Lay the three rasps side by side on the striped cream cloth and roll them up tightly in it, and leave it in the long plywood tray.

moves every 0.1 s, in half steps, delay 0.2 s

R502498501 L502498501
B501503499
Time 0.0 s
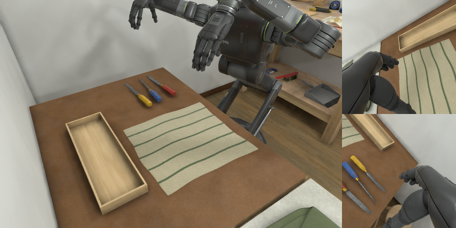C537 R469583534500600500432500427096t515488623i521606624m504606625r487607622l472604602e465573618 L526582431500600500568500574096t515512623i521394624m504394625r487393622l472396602e612570438

B504509495
B509519490
B514528485
B518538481
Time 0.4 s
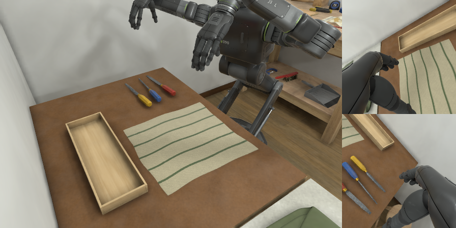C537 R470584533501600500431500428096t515488623i521606624m504606625r487607622l472604602e467572616 L525581430500600500569500573096t515512623i521394624m504394625r487393622l472396602e611570434

B522545478
B525551474
B528557471
B529560469
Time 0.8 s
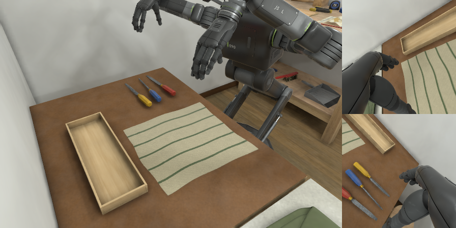C537 R475583521500600500427500432096t515488623i521606624m504606625r487607622l472604602e478572605 L524582414500600500573500568096t515512623i521394624m504394625r487393622l472396602e610570414

B531563468
B531563468
B530562468
B529560469
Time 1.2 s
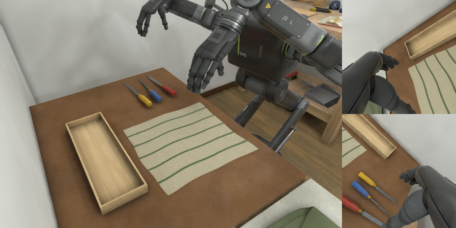C537 R482583504500600500421500439096t515488623i521606624m504606625r487607622l472604602e492573588 L521582394500600500579500561096t515512623i521394624m504394625r487393622l472396602e606570386

B528557471
B525551474
B521545477
B517537481
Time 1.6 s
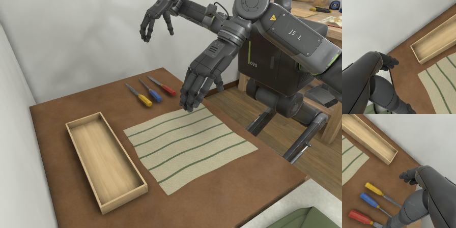C537 R486583489500600500416500446096t515488623i521606624m504606625r487607622l472604602e504573572 L516582375500600500584500554096t515512623i521394624m504394625r487393622l472396602e600570360

B513528486
R501498509 B510520490
B505510495
hold
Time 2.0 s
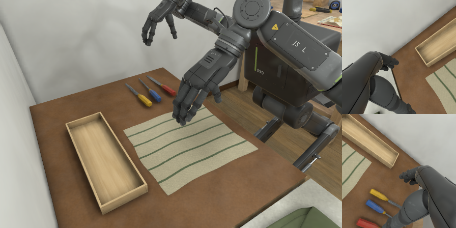C537 R488583480500600500413500450096t515488623i521606624m504606625r487607622l472604602e509573563 L513582366500600500586500550096t515512623i521394624m504394625r487393622l472396602e596570347

hold
hold
hold
hold
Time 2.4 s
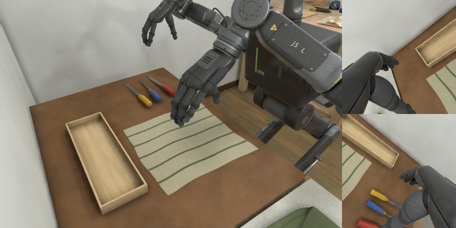C537 R488583481500600500413500450096t515488623i521606624m504606625r487607622l472604602e510573562 L512581366500600500587500550096t515512623i521394624m504394625r487393622l472396602e596570346

hold
hold
hold
hold
Lr500504501
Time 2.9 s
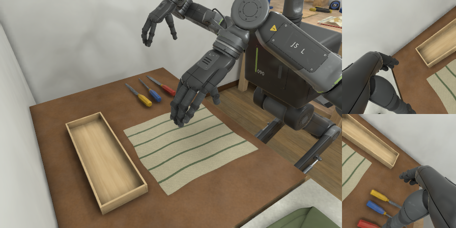C537 R488584480500600500413500450096t515488623i521606624m504606625r487607622l472604602e509573562 L512582366500600500587500550096t515512623i521394624m504394625r487393622l472396602e596570346

Li501500500m501500500r500524499l501512505
Li502500500m502500500r501558481l504543504
Li502500500r502560455l507563481
Lr503539449l506551456
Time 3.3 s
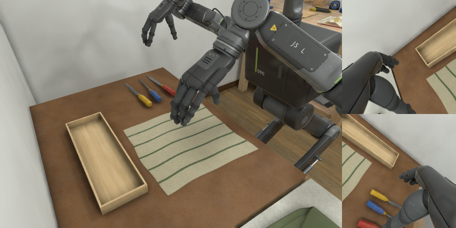C537 R488583480500600500413500450096t515488623i521606624m504606625r487607622l472604602e509573562 L512582366500600500587500550096t515512623i522395624m505394625r487422620l473412608e596570346

Ll503523456
Lr501501488l500502475
Ll500499494
Lr500499496l500499497
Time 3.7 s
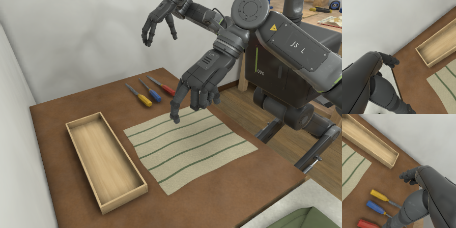C537 R488583480500600500413500450096t515488623i521606624m504606625r487607622l472604602e509573562 L512582366500600500587500550096t515512623i523394624m506394625r490461570l479462563e596570346

Rr500497501
Ri501500500m501500500r500476499l501488505
Ri502500500m502500500r501442481l504457504
Rr502440455l507437481
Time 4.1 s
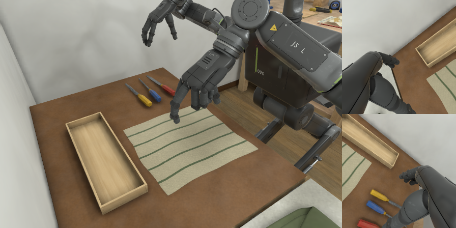C537 R488584480500600500413500450096t515488623i521606624m504606625r487600623l472602604e509573562 L512582366500600500587500550096t515512623i523394624m506394625r490460566l478461560e596570346

Ri502500500r503461449l506449456
Rr502489464l503477458
Rl500498475
Rr500500495l500501494
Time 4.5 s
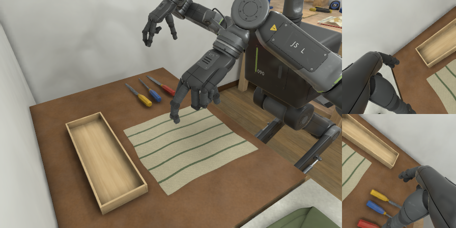C537 R488583480500600500413500450096t515488623i524605624m506606625r490540571l479537569e509573562 L512582366500600500587500550096t515512623i523394624m506394625r490460566l478461560e596570346

Rl501500498
R505500497499500497500l501500498
R509502492496502494500
R513504487491502490500
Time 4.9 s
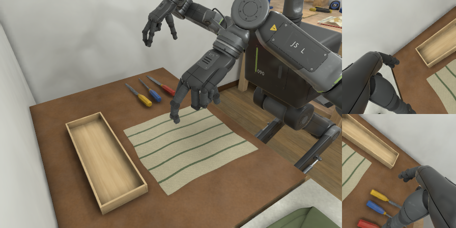C537 R488584480501600500413501450096t515488623i524605624m506606625r490540567l479538562e509573562 L512582366500600500587500550096t515512623i523394624m506394625r490460566l478461560e596570346

R519506481486504485500l500500499
R525508475482506477500
R532510469479508470500
R538508464474510464500
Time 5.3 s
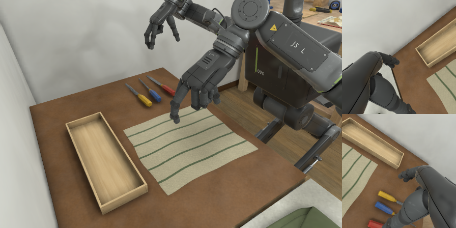C537 R492585476512599491412506452096t515488623i524605624m506606625r490540567l479539560e509574562 L512582366500600500587500550096t515512623i523394624m506394625r490460566l478461560e596570346

R543506462472512457500
R548500459471514450500
R553496457469518441500
R555488455468522432500
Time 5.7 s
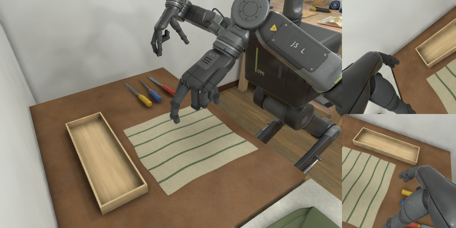C537 R501587467539587470413524457096t515488623i524605624m506606625r490540567l479539560e508576562 L512582366500600500587500550096t515512623i523394624m506394625r490460566l478461560e596570346

R553478457471526425500
R550468458471530416500
R545460460474532409500
R538452464479532400500
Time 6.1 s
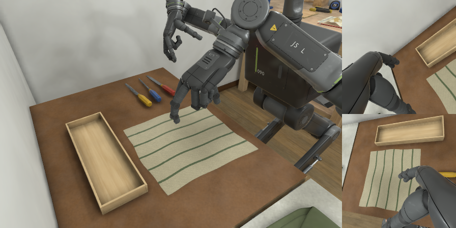C537 R513581457568549445428559463096t515488623i524605624m506606625r490540567l479539560e508580563 L512582366500600500587500550096t515512623i523394624m506394625r490460566l478461560e596570346

R525442469484534391500
R509436473489534382500
R493436477492532375500e501528504
R477438482498530368500e499530502
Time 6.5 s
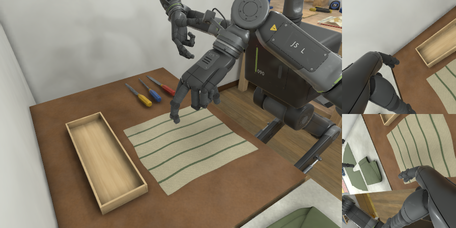C537 R518568449565487425479592466096t515488623i524605624m506606625r490540567l479539560e508584564 L512582366500600500587500550096t515512623i523394624m506394625r490460566l478461560e596570346

R460446487501526365500e501528503
R446454492504522358500e504526506
R432466496507518355500e505530510
R422480501508512353500
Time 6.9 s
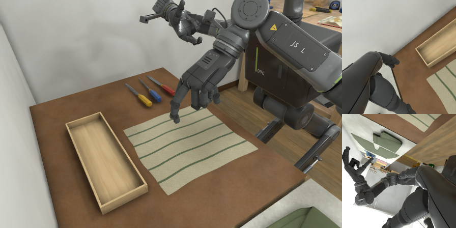C537 R508555446513447416558572463096t515488623i524605624m506606625r490540567l479539560e509590565 L512582366500600500587500550096t515512623i523394624m506394625r490460566l478461560e596570346

R410494503507510350500
R396500507500514350500
R385502516492522362500
R380508525489530382500
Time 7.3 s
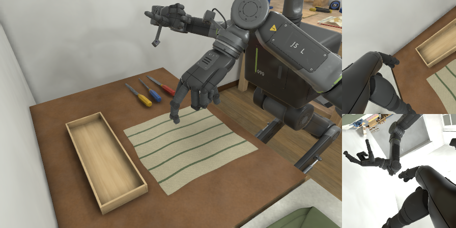C537 R487554446455470416589486458096t515488623i524605624m506606625r490540567l479539560e510594567 L512582366500600500587500550096t515512623i523394624m506394625r490460566l478461560e596570346

R383520532491534396500
R397536537493534403500
R411552539497534404500
R430566539499530409500e505506504
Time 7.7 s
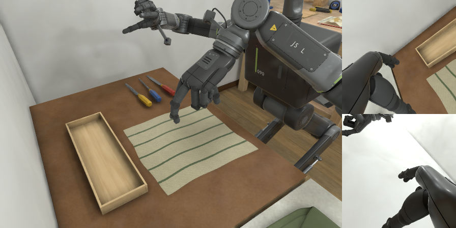C537 R462561453430514430541427446096t515488623i524605624m506606625r490540567l479539560e512596569 L512582366500600500587500550096t515512623i523394624m506394625r490460566l478461560e596570346

R447574539500526411500e505508504
R464584536502524414500e503510503
R482582534504522419500
R500582532507518424500
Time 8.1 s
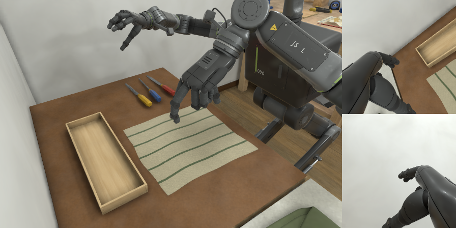C537 R450578461441557442478420444096t515488623i524605624m506606625r490540567l479539560e513597570 L512581366500600500587500550096t515512623i523394624m506394625r490460566l478461560e596570346

R511576529509516431500
R519584530512514434500
R526592530515510437500e502510501
R528596529517508443500
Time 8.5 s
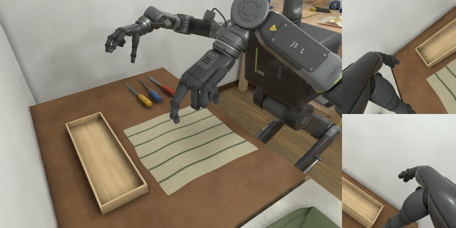C537 R452597468472583451436446446096t515488623i524605624m506606625r490540567l479539560e514597571 L512582366500600500587500550096t515512623i523394624m506394625r490460566l478461560e596570346

R531590527517506449500
R533578526517504455500
R534566524515502463500
R530550519512502470500
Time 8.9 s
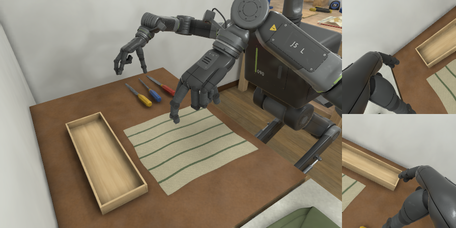C537 R459616475504592462419481445096t515488623i524605624m506606625r490540567l479539560e515599572 L512582366500600500587500550096t515512623i523394624m506394625r490460566l478461560e596570346

R525536515510500478500
R516520510507500485500
R509508505503500492500
hold
